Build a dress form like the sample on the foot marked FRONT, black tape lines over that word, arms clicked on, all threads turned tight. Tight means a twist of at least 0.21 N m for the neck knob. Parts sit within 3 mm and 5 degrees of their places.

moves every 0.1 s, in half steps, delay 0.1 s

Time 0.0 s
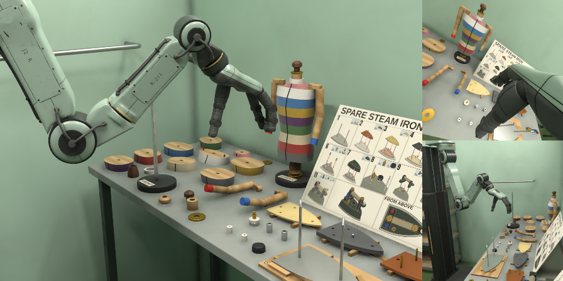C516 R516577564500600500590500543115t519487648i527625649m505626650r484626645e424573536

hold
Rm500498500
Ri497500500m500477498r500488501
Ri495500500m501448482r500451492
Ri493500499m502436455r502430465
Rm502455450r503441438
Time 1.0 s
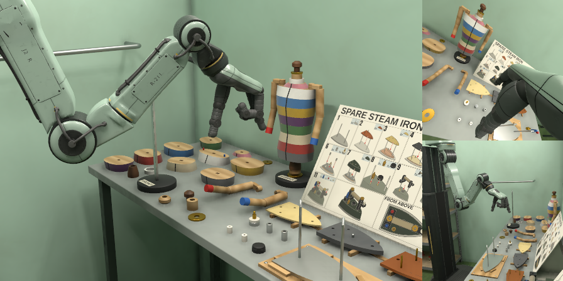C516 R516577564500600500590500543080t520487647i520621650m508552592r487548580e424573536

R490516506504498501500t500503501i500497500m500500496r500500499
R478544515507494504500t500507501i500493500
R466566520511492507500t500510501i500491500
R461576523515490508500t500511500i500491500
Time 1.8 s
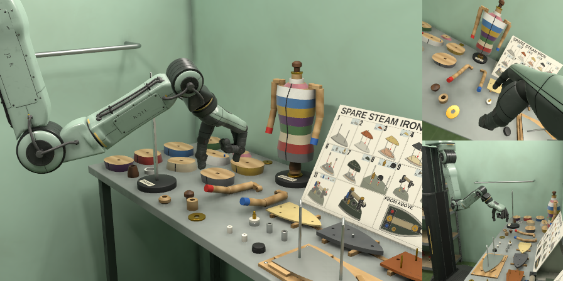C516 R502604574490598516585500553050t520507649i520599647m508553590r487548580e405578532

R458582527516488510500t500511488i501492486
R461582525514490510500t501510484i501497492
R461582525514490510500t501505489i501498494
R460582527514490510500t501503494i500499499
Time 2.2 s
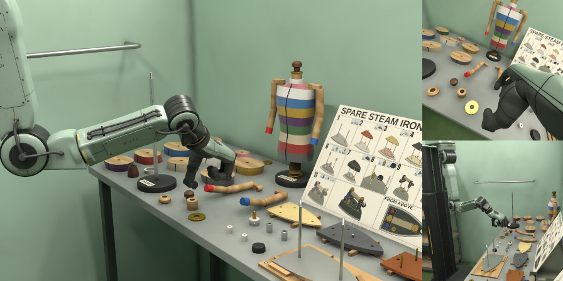C516 R493622580481595525580500561032t521520634i521591633m508553590r487548580e398578531

R466578522512492509500t500503500i501495498m500500499r500500499
R473570516509494506500t500501497i500500499m500499500r500501500
R483556510505496503500t500501500i500499499m500500499
R492544506t501506496i501496498m500500497r500501497
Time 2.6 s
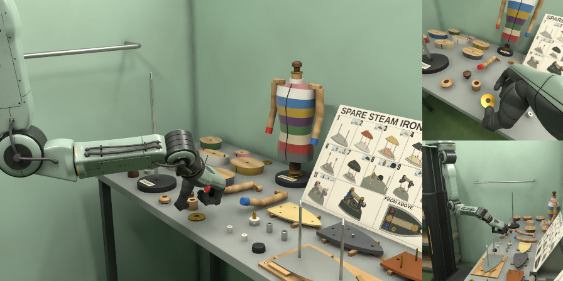C516 R486639585474592530576500565029t521523631i522589631m508552589r486549579e396578531

R497528503502500500500t501500498i500501500m500501500r500499500
Rm500500501r500499501
hold
hold
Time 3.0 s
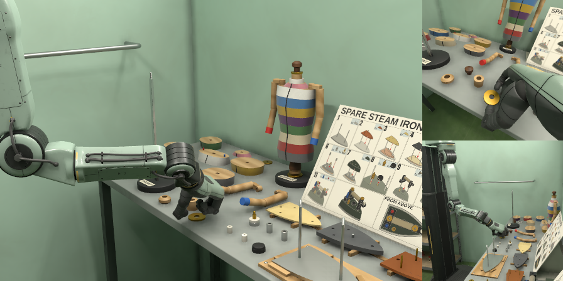C516 R486641585474591531576500565030t522523629i522590631m508553589r487548580e397578531

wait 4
R501502502
R501504504
R503506505
R503506505
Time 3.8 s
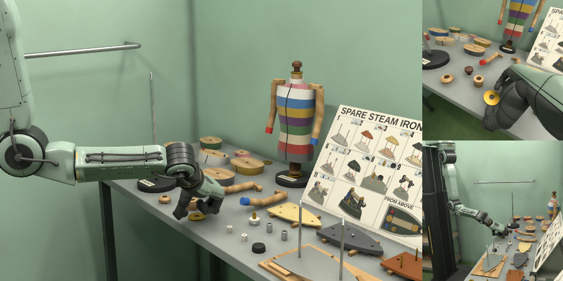C516 R486642586474591531576500565030t522523629i522590631m508553589r487548580e397578531

R502506507
R500506506
R501506504
R503506505
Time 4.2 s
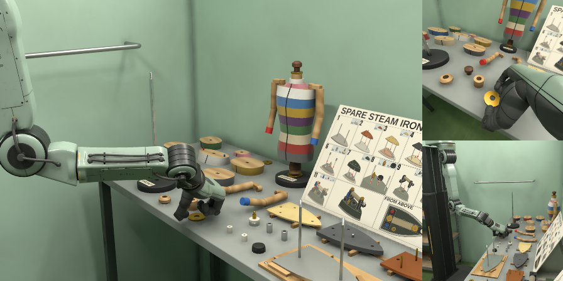C516 R486643587474591531576500565030t522523629i522590631m508553589r487548580e398578532

R502506507
R501508504
R501508502
R501508502
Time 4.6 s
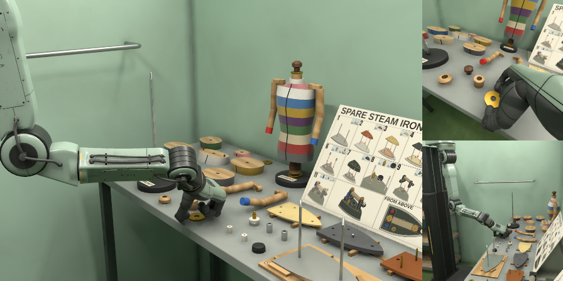C516 R487645588474591531576500565030t522523629i522590631m508553589r487548580e399578532

R500508500
R500508500
R500508500
R500500500t499500500
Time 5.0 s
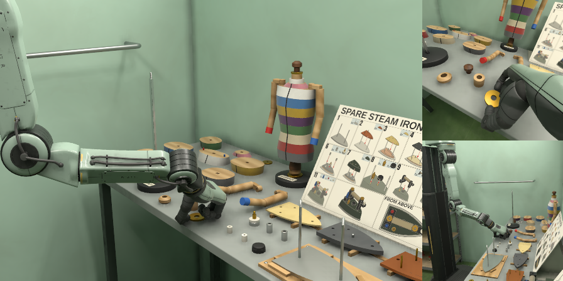C516 R487646588474591531576500565030t522522629i522590630m508553589r487548580e399578532

hold
hold
hold
hold
